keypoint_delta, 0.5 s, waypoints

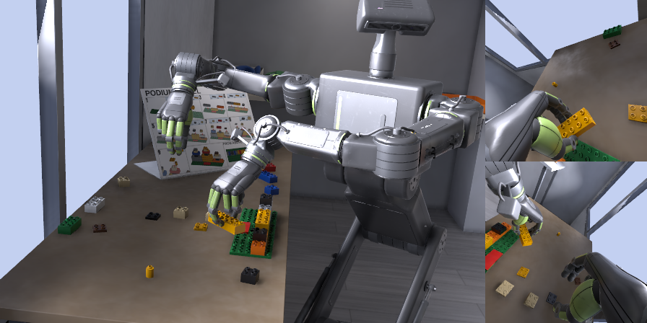R -137 363 1389, 1 100 0, -22 0 -98, 45, tips 15 17 124, 23 76 125, 6 77 125, -10 41 66, -22 39 59. L -7 477 1207, -1 100 0, 77 1 64, 26, tips 15 -25 124, 24 -67 125, 6 -67 125, -9 -41 58, -21 -41 53. Base. Camera 1293, 2 27 96, 100 -6 0

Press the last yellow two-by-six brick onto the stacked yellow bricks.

R474488504510500492490500508t499500500i500500500m500500500l500500500 L549480580498500474506500526t502482495i499509498m500510496r499497497l500499498 B500500500
